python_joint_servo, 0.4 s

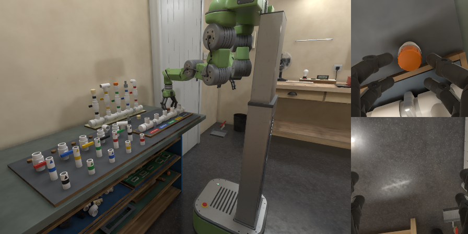R joints 62 -24 87 53 110 159 57, 261 -543 164, 0 0 -100, 99 -16 0, 126, tips 18 -74 147, 18 74 147, -18 74 147, -18 -74 147. L joints -25 4 82 1 33 -105 125, 519 -10 58, 0 0 -100, -41 -91 0, 42, tips 19 29 147, 18 -29 146, -18 -29 147, -18 29 146. Torso joints 719. Base. Camera -232 1053 417, 52 -80 -31, -84 -54 -2
right.servo_j([1.089, -0.416, 1.527, 0.933, 1.920, 2.779, 0.996])
right.gripper.move(0.126)
right.move_thumb(0.018, -0.074, 0.147)
right.move_index(0.018, 0.074, 0.147)
right.move_middle(-0.018, 0.074, 0.147)
right.move_ring(-0.018, -0.074, 0.147)
left.servo_j([-0.442, 0.062, 1.439, 0.020, 0.582, -1.841, 2.175])
left.gripper.move(0.042)
left.move_thumb(0.019, 0.029, 0.147)
left.move_index(0.018, -0.029, 0.146)
left.move_middle(-0.018, -0.029, 0.147)
left.move_ring(-0.018, 0.029, 0.146)
torso.move(0.719)
base.move(0.000, 0.000, 0.000)

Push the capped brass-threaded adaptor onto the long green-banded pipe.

right.servo_j([1.089, -0.419, 1.547, 0.919, 1.912, 2.788, 0.988])
left.servo_j([-0.441, 0.055, 1.439, 0.047, 0.595, -1.869, 2.185])
left.gripper.move(0.023)
left.move_thumb(0.018, 0.017, 0.147)
left.move_index(0.018, -0.018, 0.146)
left.move_middle(-0.018, -0.018, 0.147)
left.move_ring(-0.018, 0.018, 0.146)
torso.move(0.715)
